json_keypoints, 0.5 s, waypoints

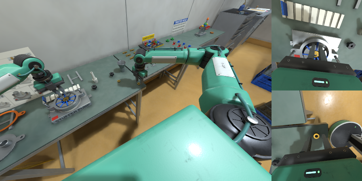R 553 -300 31, 0 0 -100, -97 -24 0, 38. L 635 195 90, 0 -4 -100, 15 -99 4, 14. Base. Camera 124 -37 525, 56 -31 -77, -48 -88 0
{"right": {"points": [552.6, -299.6, 150.9, 581.3, -293.0, 31.0, 524.9, -306.6, 30.8]}, "left": {"points": [634.1, 199.5, 210.4, 637.2, 178.5, 91.1, 632.1, 212.0, 89.9]}, "base": [0.0, 0.0, 0.000]}

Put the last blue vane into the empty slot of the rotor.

{"right": {"points": [552.4, -299.3, 151.3, 581.1, -292.7, 31.4, 524.8, -306.3, 31.1]}, "left": {"points": [707.6, 329.7, 198.4, 710.7, 309.3, 78.6, 705.0, 348.5, 78.3]}, "base": [-0.1, 0.0, 0.000]}
